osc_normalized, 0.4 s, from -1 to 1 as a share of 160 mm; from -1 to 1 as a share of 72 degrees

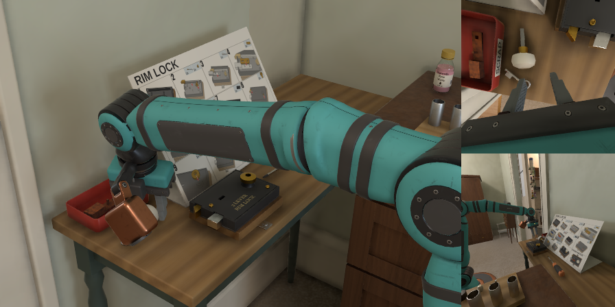R 699 273 71, 18 -13 -98, -60 -80 0, 43. Base. Camera -200 497 725, 79 -35 -50, -40 -92 1

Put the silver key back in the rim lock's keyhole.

[0.046, 0.204, -0.161, -0.008, -0.022, 0.352, 0.22, 0.000, 0.000, 0.000]
